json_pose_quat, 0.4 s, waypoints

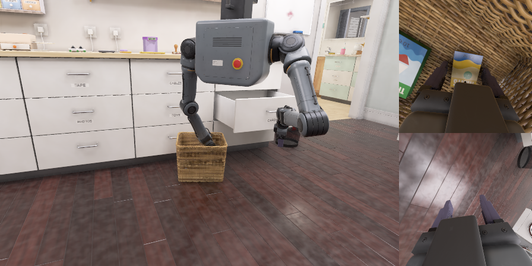R 299 -209 360, 49 7 -87, 86 12 49, 66. L 336 299 25, 12 16 -98, 81 -59 0, 82. Base. Camera -1117 -451 836, 83 46 -31, 49 -87 2
{"right": {"position": [0.299, -0.209, 0.360], "rotation": [0.166, 0.635, 0.730, 0.192], "gripper": 0.066}, "left": {"position": [0.336, 0.299, 0.025], "rotation": [0.046, -0.888, -0.449, -0.093], "gripper": 0.082}, "base": [0.000, 0.000, 0.000]}

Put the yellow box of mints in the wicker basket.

{"right": {"position": [0.299, -0.208, 0.360]}, "left": {"position": [0.335, 0.298, 0.031], "rotation": [0.046, -0.887, -0.449, -0.092], "gripper": 0.084}}
